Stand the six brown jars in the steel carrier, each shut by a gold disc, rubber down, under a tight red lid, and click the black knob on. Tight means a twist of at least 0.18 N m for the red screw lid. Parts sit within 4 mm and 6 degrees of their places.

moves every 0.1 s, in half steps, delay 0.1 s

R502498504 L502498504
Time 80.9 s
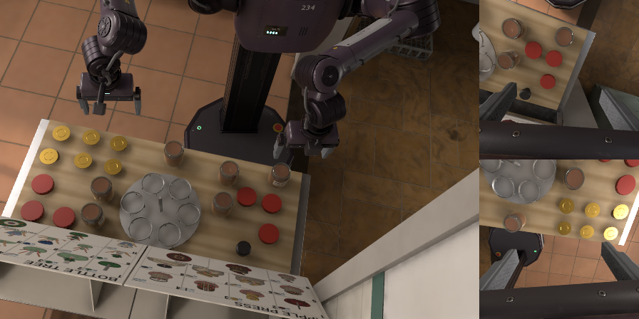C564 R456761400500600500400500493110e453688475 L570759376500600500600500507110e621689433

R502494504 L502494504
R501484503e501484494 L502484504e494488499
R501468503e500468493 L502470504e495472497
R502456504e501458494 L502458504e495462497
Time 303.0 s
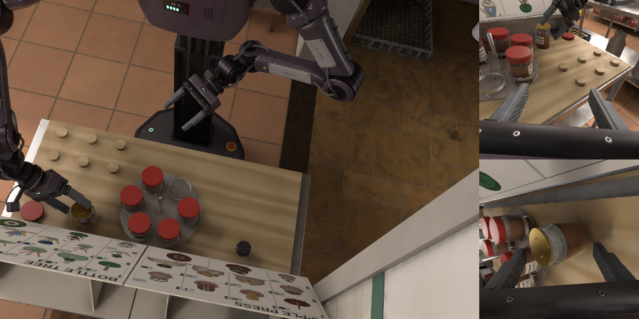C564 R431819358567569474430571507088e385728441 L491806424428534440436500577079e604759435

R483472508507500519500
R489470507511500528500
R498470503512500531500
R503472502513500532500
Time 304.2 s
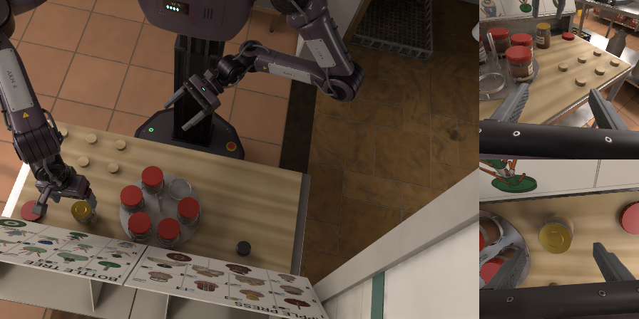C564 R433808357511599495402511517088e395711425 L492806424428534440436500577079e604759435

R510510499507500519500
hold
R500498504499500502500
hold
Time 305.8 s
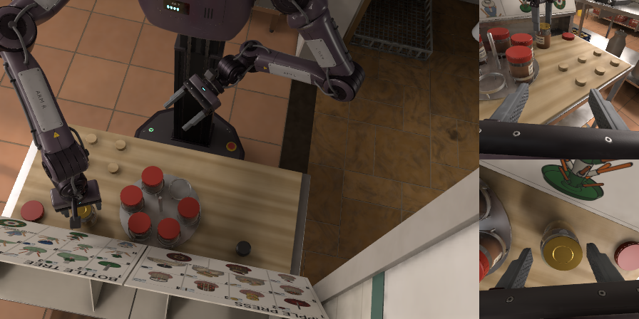C564 R435817355500600499404500471071e408711415 L492806424428534440436500577079e604759435

hold
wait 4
R499498502
hold
hold
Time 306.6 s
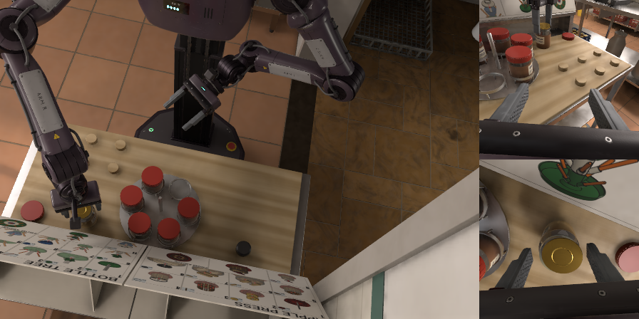C564 R435818355500600500404500471071e408712415 L492806424428534440436500577079e604759435

R501498503500500500475
hold
hold
hold
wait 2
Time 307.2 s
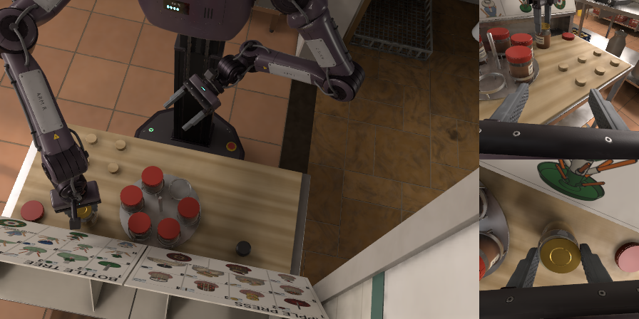C564 R435818355500600500404500471053e408712415 L492806424428534440436500577079e604759435

hold
hold
R499500502500500500504
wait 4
R501500503499500502490
hold
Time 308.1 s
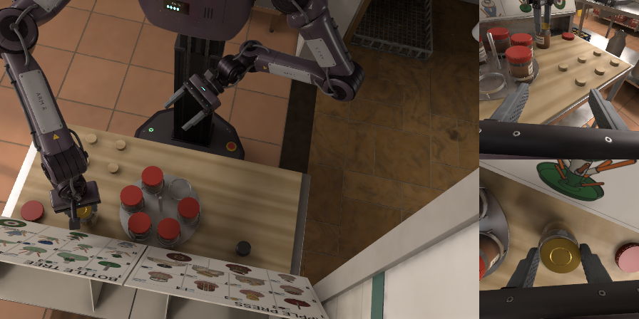C564 R435818355500600500404500471053e409713415 L492806424428534440436500577079e604759435

hold
R501500503500500500500
hold
R499500502500500500504
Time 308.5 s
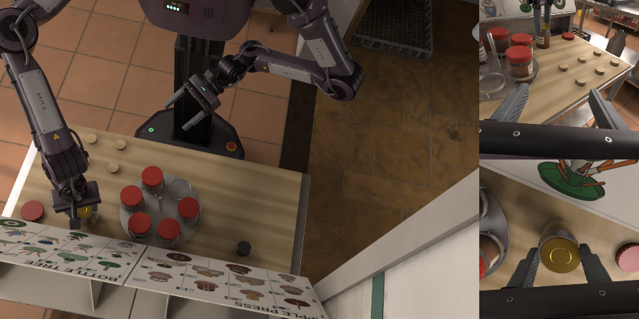C564 R435818355500600500404500471053e408713415 L492806424428534440436500577079e604759435

hold
hold
hold
hold
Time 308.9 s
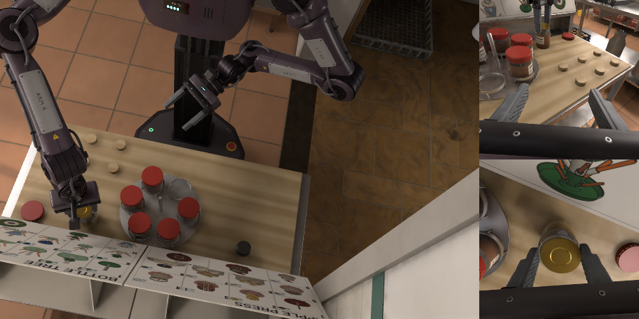C564 R435818355500600500404500471053e409713415 L492806424428534440436500577079e604759435

hold
hold
hold
hold
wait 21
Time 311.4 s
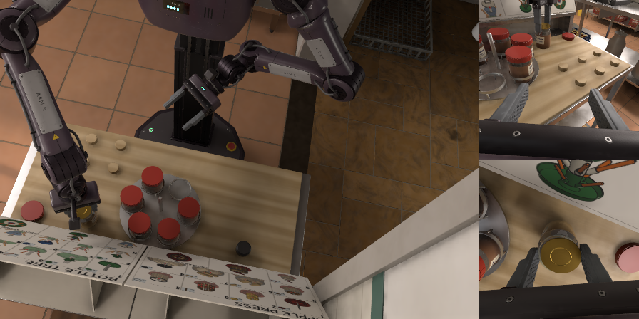C564 R435818355500600500404500471053e409713415 L492806424428534440436500577079e604759435

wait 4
R501498503500500500521
hold
hold
hold
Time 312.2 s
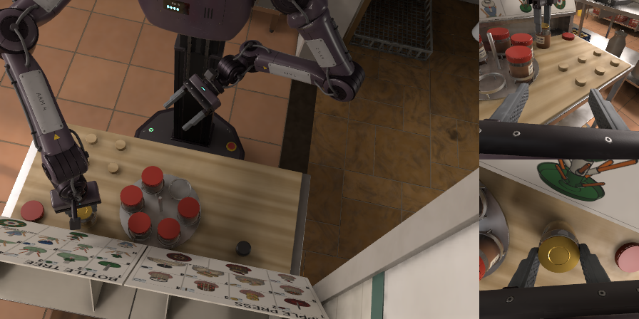C564 R435818355500600500404500471051e409713415 L492806424428534440436500577079e604759435

hold
hold
hold
hold
R501500503500462500500
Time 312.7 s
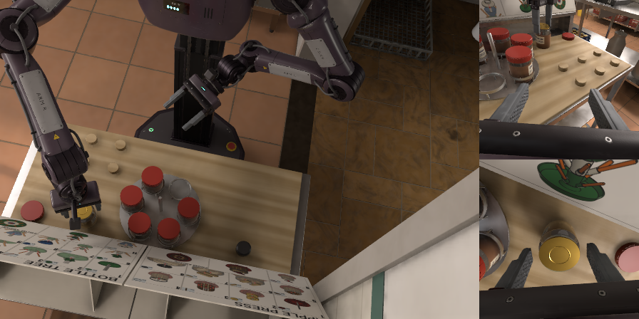C564 R435818355500600500404500471072e409713415 L492806424428534440436500577079e604759435

R501500503500424500500
R501498503498412499500e511474490
R501496503498412499500
R501496503500410500500e509492494
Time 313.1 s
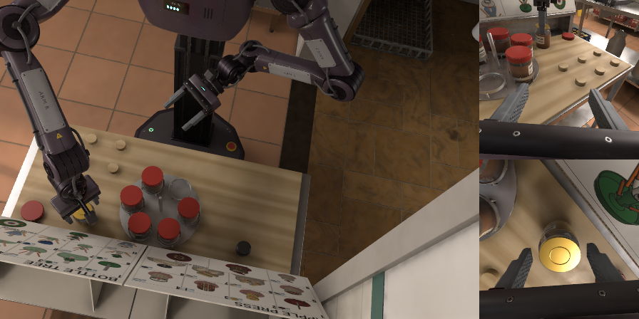C564 R435818355500600500432500426072e410709414 L492806424428534440436500577079e604759435

R501498503500410500500e504506498
R499500502500410500500
R499500502500416500500e509500494
R501498503499448502500
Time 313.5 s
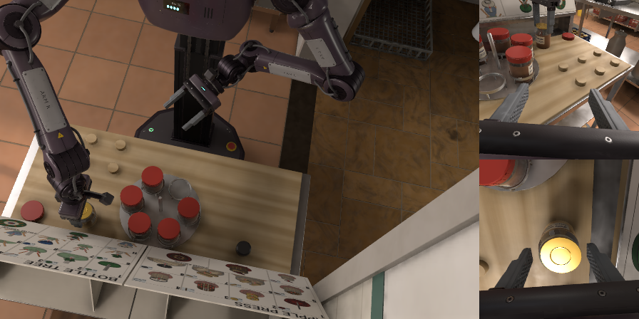C564 R435818355500600500494500400072e410707413 L492806424428534440436500577079e604759435

hold
hold
hold
R499498502500500500475
hold
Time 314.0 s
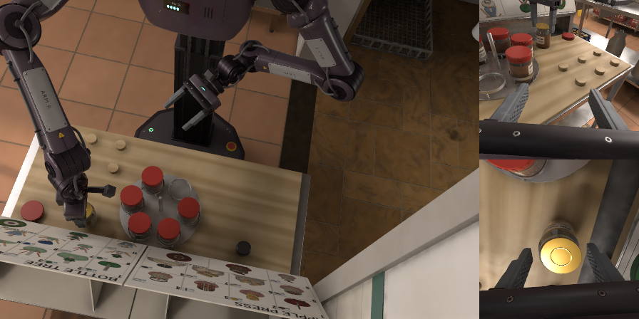C564 R435818355500600500509500400072e411707413 L492806424428534440436500577079e604759435

hold
hold
hold
hold
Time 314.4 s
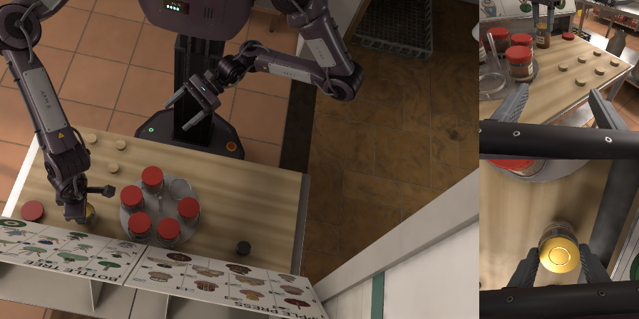C564 R435818355500600500509500400051e411707413 L492806424428534440436500577079e604759435

hold
hold
hold
hold
R501498503500500500521
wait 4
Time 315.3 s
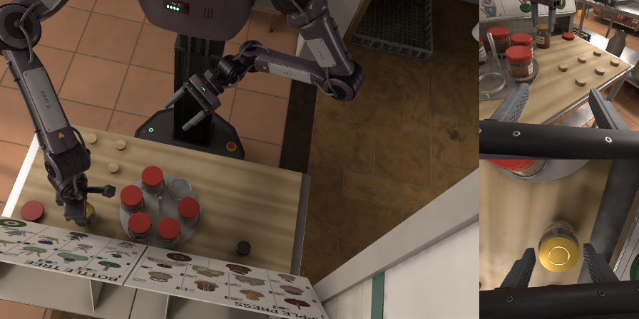C564 R435818355500600500509500400070e411707413 L492806424428534440436500577079e604759435

hold
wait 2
R501516503
R501532503
R499538502
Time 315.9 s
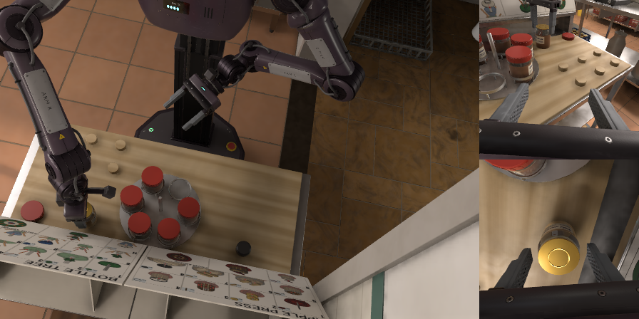C564 R435820355500600500509500400072e411708413 L492806424428534440436500577079e604759435

R500534500
R501520503
hold
R500498504
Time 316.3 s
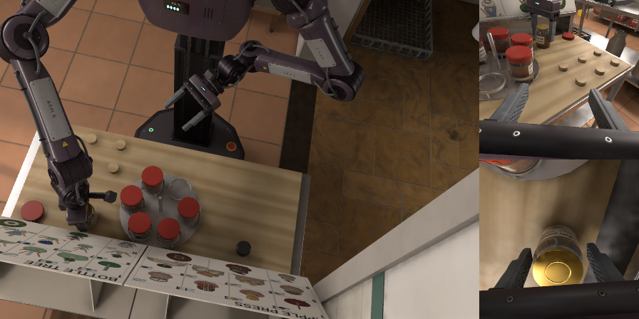C564 R435826355500600500509500400072e413713412 L492806423428534440436500577079e604759435

hold
hold
hold
R502500501500500500472
hold
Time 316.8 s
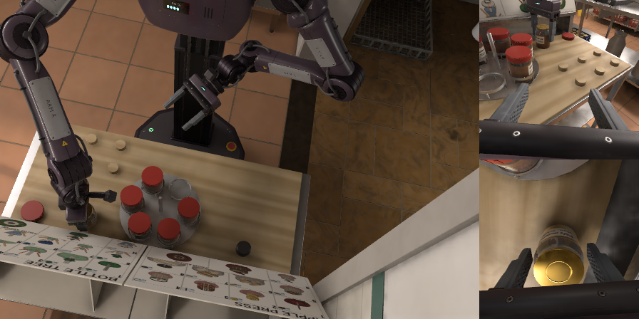C564 R435826355500600500509500400072e413713412 L492806424428534440436500577079e604759435

R501498503
hold
hold
hold
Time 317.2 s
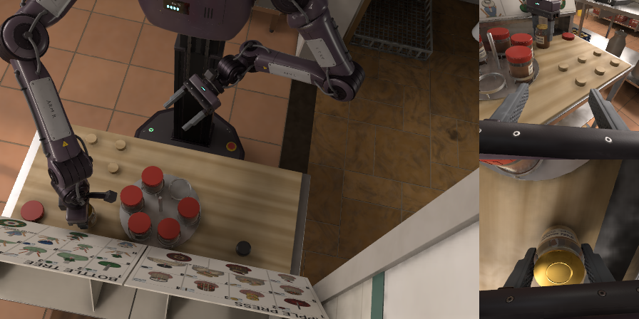C564 R435826355500600500509500400058e413713412 L492806424428534440436500577079e604759435

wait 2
R510476518
R521456534
R537454554
R551466574
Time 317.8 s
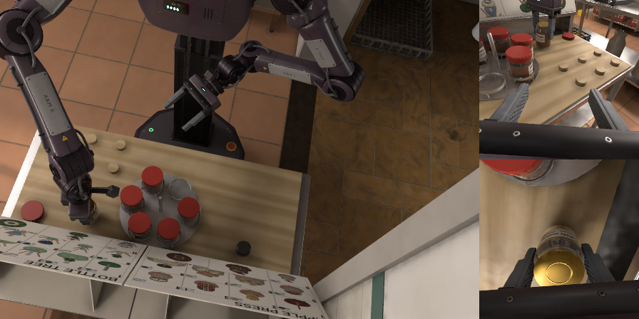C564 R437822358500600500509500400057e410710414 L492806423428534440436500577079e604759435

R557478583
R560484582
R560490582501500498500
R558494581
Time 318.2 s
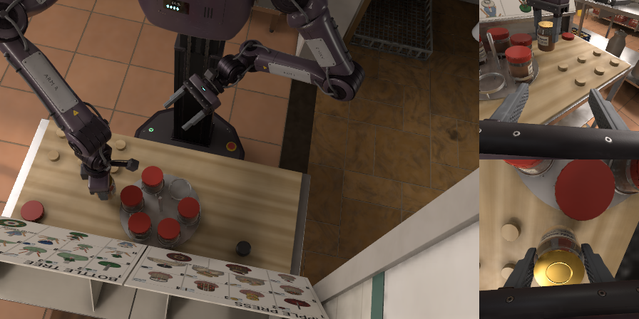C564 R449817375500600499509499400057e404707418 L492806424428534440436500577079e604759435

R557498583
R557502583
R559512584e523516486
R556520580
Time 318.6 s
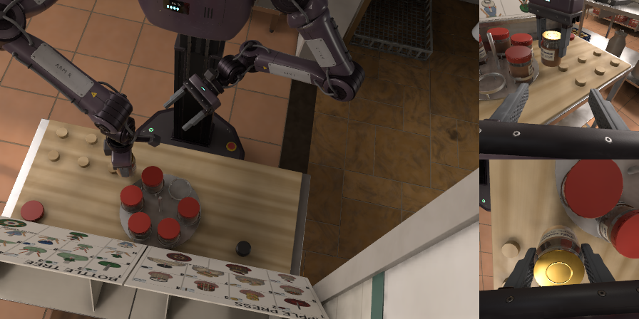C564 R461817392500600499509499400057e403709418 L492806424428534440436500577079e604759435

R549528568
R539534555
R520530532
R505520510
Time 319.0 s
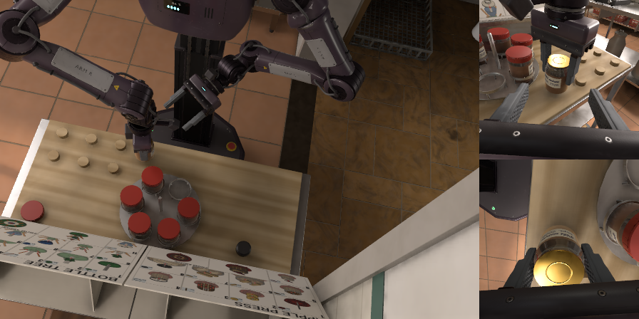C564 R472823407500600500509500400057e409715415 L492806424428534440436500577079e604759435

R499510502
hold
hold
hold
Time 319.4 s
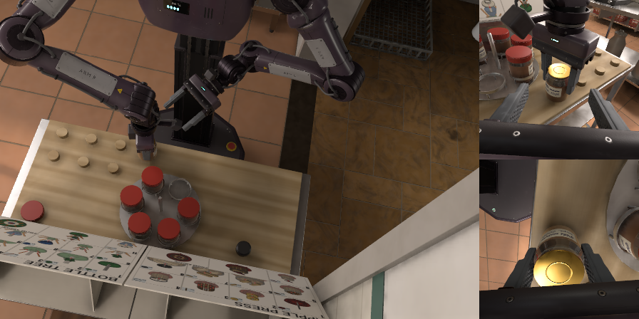C564 R473826408500600500509500400057e410717415 L492806424428534440436500577079e604759435

R499500502500500500517
hold
hold
hold
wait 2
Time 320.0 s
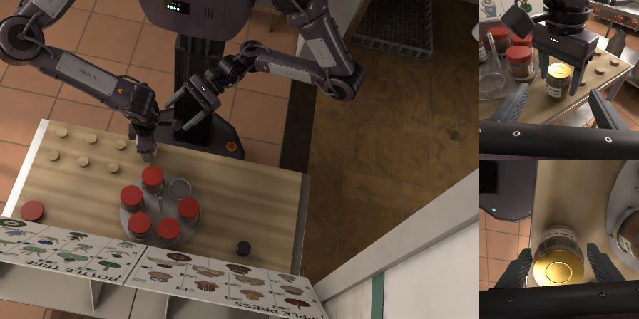C564 R473826408500600500509500400075e410717415 L492806424428534440436500577079e604759435

R500498504
hold
hold
hold
R500462500 L485514491500500500492
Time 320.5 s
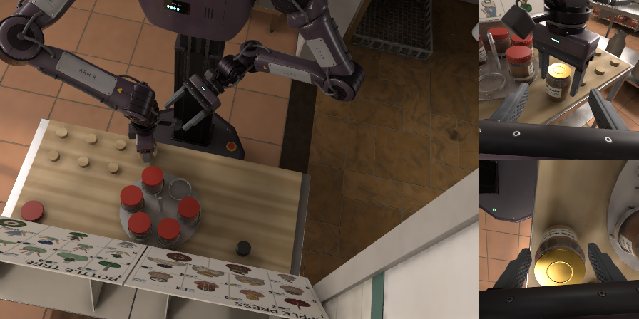C564 R473826408500600500509500400074e410717415 L492806424428534440436500577079e604759435

R497426501500502500500e487452502 L469528478
R482418498500514500500 L464534475
R461430495500526500500 L464536478
R435452483500540500500 L464532478
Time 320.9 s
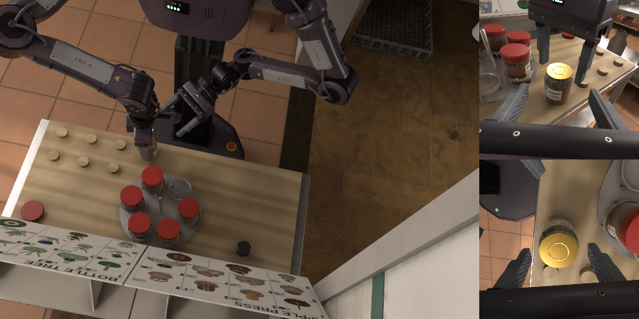C564 R471814408500600500504500400074e406710416 L487811420428534440436500577074e600762433

R414474472500552500500 L468528480
R407494461500558500500 L480518487
R407506456502558501500
R413514455502558501500e469502535
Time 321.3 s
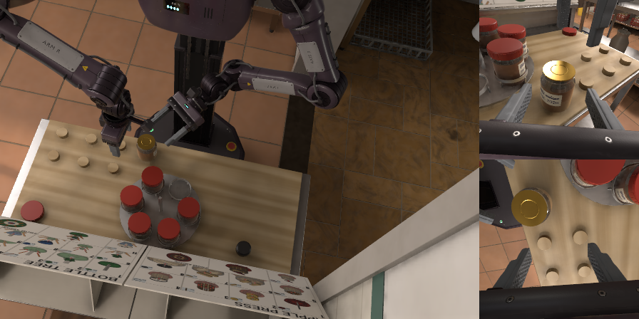C564 R454807401501600499468500405074e393706427 L480817415428534440436500577071e594766432

R416518453499558502500e478502528 L503498502
R418520449499558502500
R417524448500556500500
R418526447500556500500
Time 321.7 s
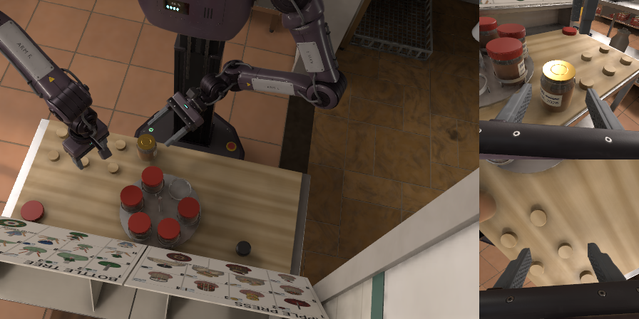C564 R435811390500600500430500428074e387707434 L480817415428534440436500577071e594766432

R419526445499558502500
R423528445499558502500
R424528444499558502500
R426528440497556501500e523520470
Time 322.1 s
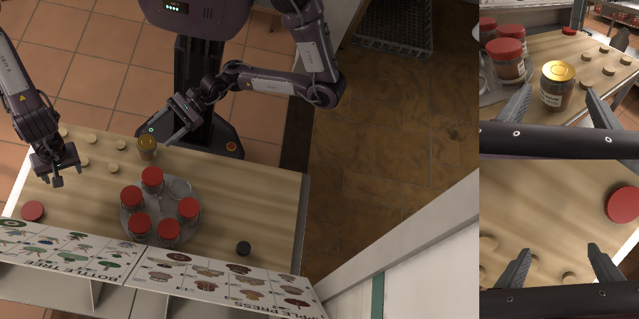C564 R417818378500600500406500465074e387711434 L480817415428534440436500577071e594766432

R429528440497556501500
R441524440500552500500
R454518445500544500500
R473508467499526502500
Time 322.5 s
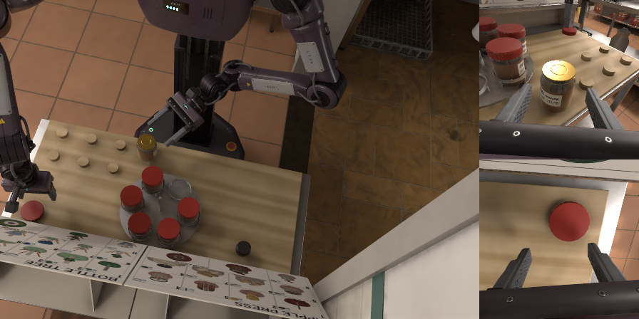C564 R402824364500600500400500506074e393717428 L480817415428534440436500577071e594766432

hold
L502498504
hold
hold
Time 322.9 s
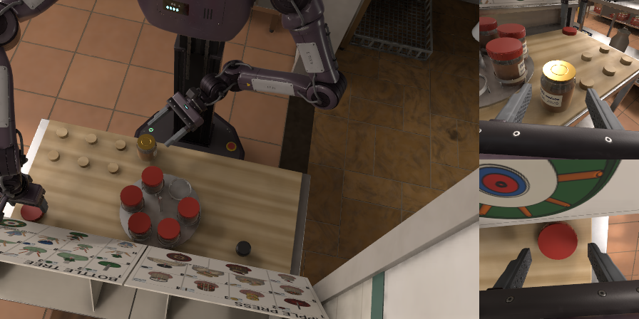C564 R398826360500600500402500518074e396719425 L480817415428534440436500577071e594766432

hold
R503500499 L503500499
R504500500 L504500500
hold
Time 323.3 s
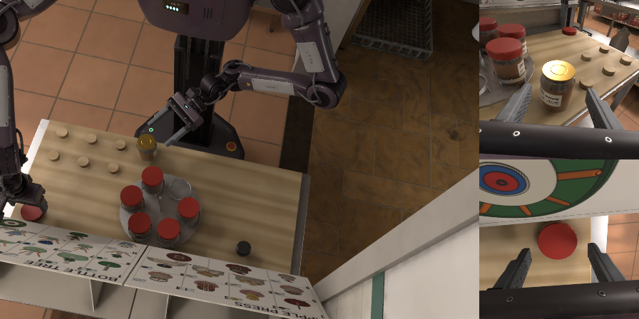C564 R398826360500600500402500518074e397719425 L480817415428534440436500577071e594766432

hold
L502498501
hold
R501506503 L492508495
R502520504 L476524482
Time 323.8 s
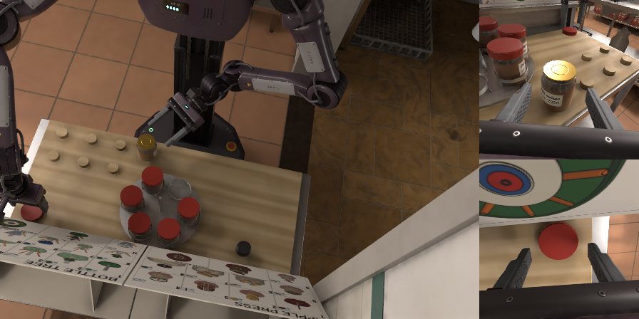C564 R398826360500600500402500518074e397719425 L480817415428534440436500577071e594765432

R502528504 L466534474
R502524504 L469532474
R503516502 L474526481
R503514502 L482516487
